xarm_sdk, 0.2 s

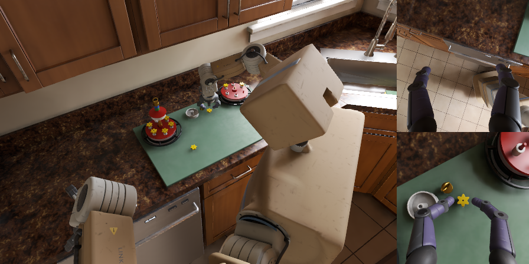R 504 -461 51, 22 -41 -88, -88 -48 1, 34, tips 0 -26 146, 0 25 146. L 408 350 294, 46 -8 -88, -17 -98 0, 126, tips 0 75 146, 0 -74 147. Base. Camera 4 473 917, 37 -61 -70, -87 -49 -4
right.set_servo_cartesian([503.6, -460.9, 50.8, 179.6, -27.8, -60.9])
right.set_gripper_position(230)
right.move_thumb(0.0, -25.6, 145.8)
right.move_index(0.0, 25.2, 146.5)
left.set_servo_cartesian([407.5, 350.3, 294.2, -179.9, -28.2, -10.1])
left.set_gripper_position(850)
left.move_thumb(0.0, 74.6, 146.0)
left.move_index(0.0, -74.0, 146.6)
base.move(0.0, 0.0, 0.0)

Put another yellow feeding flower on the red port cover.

right.set_servo_cartesian([503.8, -462.3, 50.4, 179.6, -27.8, -60.9])
right.move_thumb(0.0, -24.7, 145.8)
right.move_index(0.0, 25.3, 146.4)
left.set_servo_cartesian([407.4, 350.1, 294.3, -180.0, -28.2, -10.0])
base.move(0.1, 0.0, 0.0)
